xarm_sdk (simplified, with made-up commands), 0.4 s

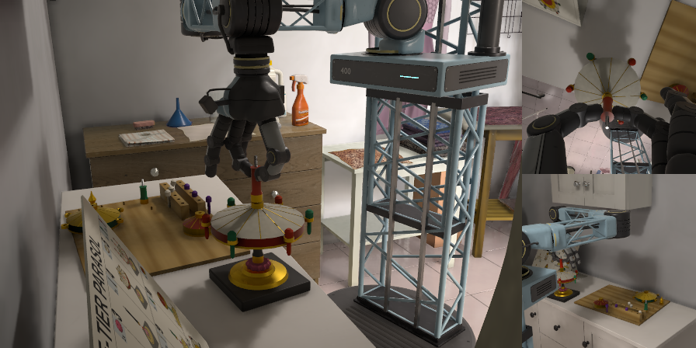R 695 218 1013, 0 0 -100, 0 -100 0, 11, tips 0 -21 158, 30 95 176, 0 14 160, -30 95 176. Base. Camera 1204 899 1283, -58 -76 -30, -79 61 -2
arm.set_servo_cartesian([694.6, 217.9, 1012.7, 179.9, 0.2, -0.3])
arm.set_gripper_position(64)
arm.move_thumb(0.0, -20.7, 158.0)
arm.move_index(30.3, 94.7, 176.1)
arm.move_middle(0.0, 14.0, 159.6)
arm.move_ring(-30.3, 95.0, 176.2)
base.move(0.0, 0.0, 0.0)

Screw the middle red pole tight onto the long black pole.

arm.set_servo_cartesian([692.5, 217.4, 1010.4, 180.1, 0.2, 8.1])
arm.set_gripper_position(65)
arm.move_thumb(0.0, -21.8, 158.0)
arm.move_index(30.3, 94.6, 176.2)
arm.move_middle(0.0, 15.1, 159.7)
arm.move_ring(-30.3, 94.9, 176.3)
